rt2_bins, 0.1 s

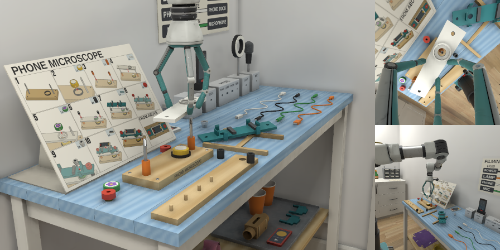R 532 -80 141, 0 0 -100, -98 -19 0, 61, tips 0 -42 199, 30 18 199, -29 18 198. Base. Camera -41 847 412, 50 -82 -28, -85 -52 -3

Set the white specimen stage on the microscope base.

0 128 136 124 129 128 122 188 128 128 128 128 128 128 128 128 128 128 128 128
